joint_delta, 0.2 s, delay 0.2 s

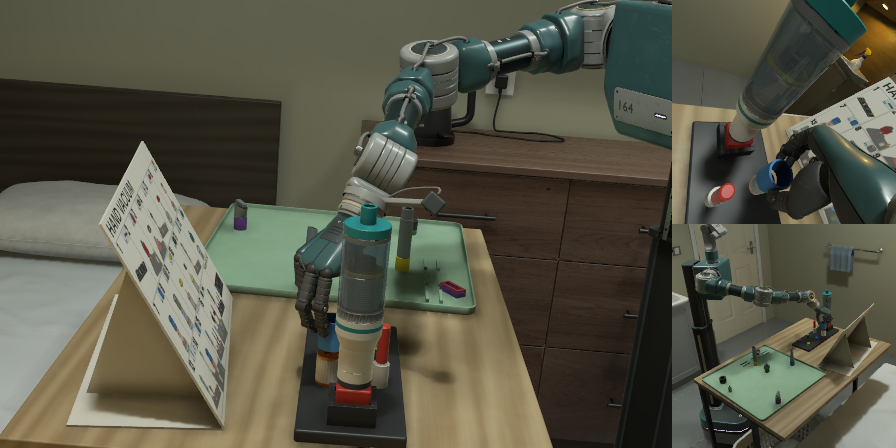R joints 79 6 -99 55 61 -45 44, 702 96 108, 0 1 -100, 94 34 0, 35, tips 15 21 125, 24 71 126, 7 70 125, -10 41 65, -21 39 58. Torso joints 756. Base. Camera 1276 1102 615, -47 -83 -31, -88 47 7

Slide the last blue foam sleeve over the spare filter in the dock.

R499501498501493501506498t500501499i500499500m500500500r500500500l501500499 B500500500
